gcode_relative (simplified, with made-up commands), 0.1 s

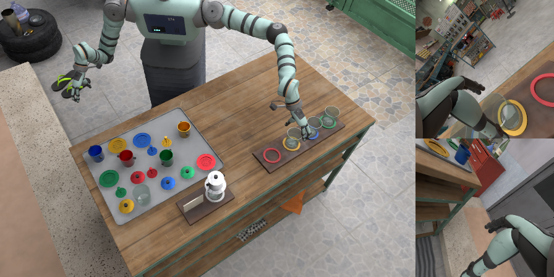R 425 -366 794, 0 0 -100, 94 -33 0, 81, tips 13 -10 103, 18 89 104, 3 90 105. L 593 623 869, -1 1 -100, -66 -75 0, 81, tips 13 10 103, 18 -88 105, 3 -90 106. Base. Camera 1421 345 1961, -57 -6 -82, -11 99 0

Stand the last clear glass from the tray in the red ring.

T2 G91 G1 X0.1 Y0.3 Z4.8
